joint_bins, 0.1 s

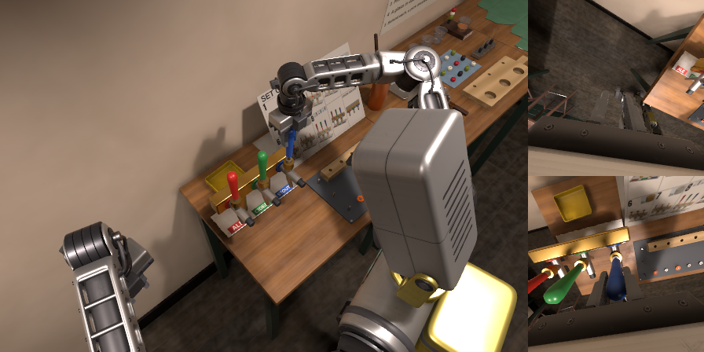R joints 126 43 -116 94 -65 88 -122, 460 -224 284, 0 0 -100, -24 -97 0, 26. L joints 135 49 -121 84 -63 99 -151, 461 315 353, 0 0 -100, 0 -100 0, 26. Torso joints 473. Base. Camera 119 333 1052, 35 -45 -82, -81 -59 -3

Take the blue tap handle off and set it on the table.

132 126 129 123 132 133 126 0 128 128 128 128 128 128 128 61 128 128 128 128
